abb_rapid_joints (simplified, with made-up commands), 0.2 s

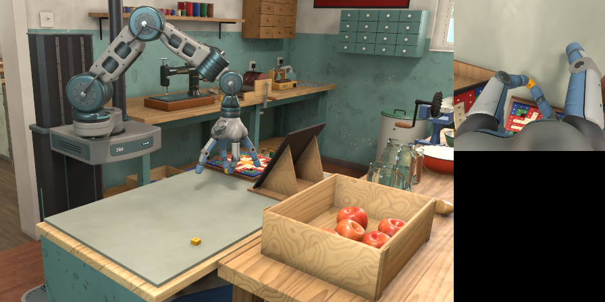R joints 44 -83 34 96 1 50 -115, 507 143 83, 1 -1 -100, -89 45 -1, 13, tips 0 -15 157, 97 0 156, 0 17 157, -101 0 155. Torso joints 589. Base. Camera 1312 -853 507, -61 74 -28, 77 64 3
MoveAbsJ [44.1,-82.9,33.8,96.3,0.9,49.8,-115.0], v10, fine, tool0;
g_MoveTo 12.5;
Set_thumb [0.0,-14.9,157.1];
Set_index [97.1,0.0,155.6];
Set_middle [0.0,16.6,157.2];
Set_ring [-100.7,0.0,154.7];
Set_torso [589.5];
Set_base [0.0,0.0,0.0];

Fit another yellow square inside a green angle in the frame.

MoveAbsJ [37.6,-82.1,37.5,92.6,0.0,49.9,-118.8], v300, fine, tool0;
g_MoveTo 0.1;
Set_thumb [0.0,-8.4,154.1];
Set_index [97.6,0.0,155.5];
Set_middle [0.0,6.7,152.4];
Set_base [0.1,0.0,0.0];
